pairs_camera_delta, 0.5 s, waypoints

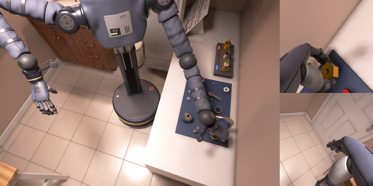R -435 45 807, 8 48 87, 21 85 -49, 96, tips 15 -12 123, 21 106 124, 4 106 125, -13 107 122, -28 104 102. L 429 241 896, 17 34 92, -85 -42 31, 36, tips 15 -20 124, 24 -71 126, 6 -71 125, -10 -42 56, -22 -42 51. Base. Camera 1011, -8 -48 -87

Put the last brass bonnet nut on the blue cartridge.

R: position x=+0 y=+0 z=+0 thumb thumb_x=+0 thumb_y=+0 thumb_z=+0 | L: position x=-5 y=-85 z=-117 rotation rx=+0.0 ry=+0.0 rz=+0.0 grip=-15 thumb thumb_x=+2 thumb_y=-18 thumb_z=-4 index index_x=-1 index_y=+10 index_z=-2 middle middle_x=-1 middle_y=+8 middle_z=-3 ring ring_x=+0 ring_y=+0 ring_z=+0 little little_x=+0 little_y=+0 little_z=+0
